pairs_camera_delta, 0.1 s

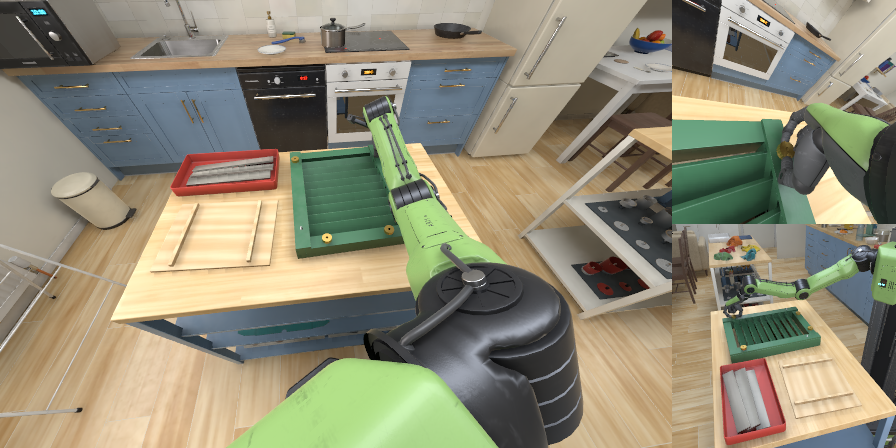R 154 -257 821, 0 62 79, 50 -68 53, 7, tips 11 33 107, 23 64 109, 6 44 71, -10 41 64. Base. Head -35 52. Camera 541, 0 -62 -79

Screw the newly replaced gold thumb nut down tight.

position x=+0 y=+0 z=+1 rotation rx=+0.0 ry=-0.1 rz=+0.1 grip=-7 thumb thumb_x=+6 thumb_y=+2 thumb_z=-3 index index_x=-5 index_y=-5 index_z=-3 middle middle_x=+0 middle_y=+0 middle_z=-1 ring ring_x=+0 ring_y=+0 ring_z=+0 | base forward=+0 left=+0 turn_left=+0.0 | head pan=+0.1 tilt=+0.0
